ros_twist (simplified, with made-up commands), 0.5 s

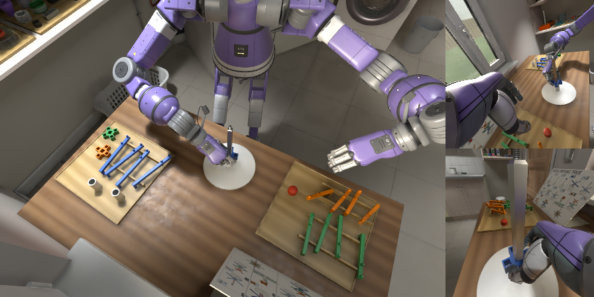R 413 6 100, -34 40 -85, 77 64 0, 30, tips 15 15 124, 15 78 126, 7 44 71, -10 40 64. L 499 318 320, -16 -20 -97, -47 88 -11, 45, tips 15 -17 124, 21 -77 125, 4 -77 125, -12 -78 122. Base. Camera 871 60 918, -51 -8 -86, -15 99 -1

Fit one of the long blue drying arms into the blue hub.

right_twist: {linear: {x: 0.011, y: -0.013, z: 0.023}, angular: {x: 0.00, y: 0.00, z: 0.00}}
right_gripper: {position: 0.030}
right_thumb: {thumb_x: 0.000, thumb_y: 0.000, thumb_z: 0.000}
right_index: {index_x: 0.000, index_y: 0.000, index_z: 0.000}
right_middle: {middle_x: 0.000, middle_y: 0.000, middle_z: 0.002}
right_ring: {ring_x: 0.000, ring_y: 0.000, ring_z: 0.002}
left_twist: {linear: {x: 0.000, y: 0.000, z: 0.000}, angular: {x: 0.00, y: 0.00, z: 0.00}}
left_gripper: {position: 0.045}
left_thumb: {thumb_x: 0.000, thumb_y: 0.000, thumb_z: 0.000}
left_index: {index_x: 0.000, index_y: 0.000, index_z: 0.000}
left_middle: {middle_x: 0.000, middle_y: 0.000, middle_z: 0.000}
left_ring: {ring_x: 0.000, ring_y: 0.000, ring_z: 0.000}
cmd_vel: {linear: {x: 0.000, y: 0.000}, angular: {z: 0.000}}
